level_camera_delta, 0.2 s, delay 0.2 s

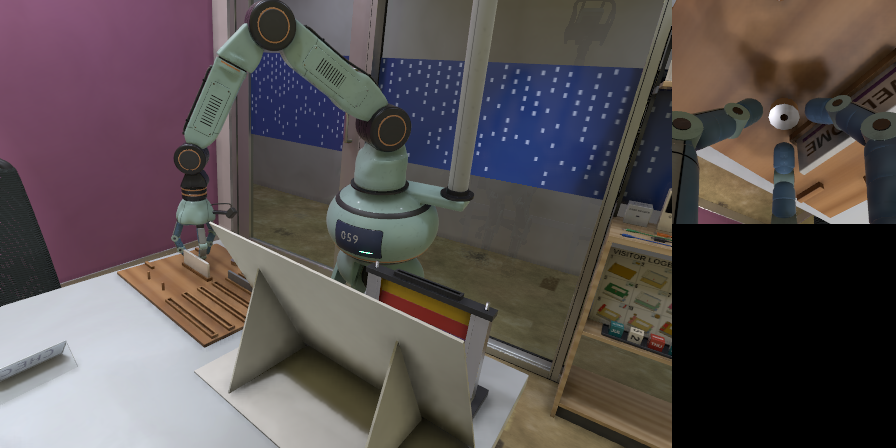R -326 453 957, 1 100 1, -47 1 -88, 38, tips 0 -27 146, 23 13 146, -23 13 147. Base. Camera 491, 2 34 94, 100 -7 0

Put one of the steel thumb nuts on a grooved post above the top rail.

R500514500500500500501t500500500i500500500m500500500
